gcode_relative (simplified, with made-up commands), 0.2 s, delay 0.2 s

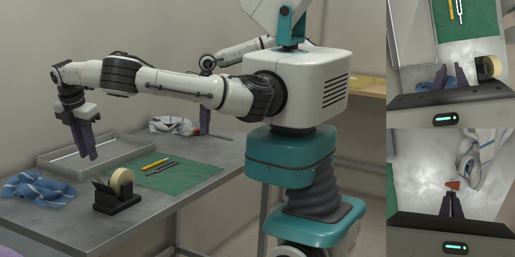R 521 -298 868, 0 0 -100, 2 -100 0, 6. L 534 292 928, 0 -31 -95, -100 -1 0, 26. Base. Camera -536 1354 1446, 53 -80 -28, -82 -57 3

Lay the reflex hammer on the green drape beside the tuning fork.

T1 G91 G1 X-3.4 Y26.1 Z7.1 A0.0 B0.4 C7.3 S0.0
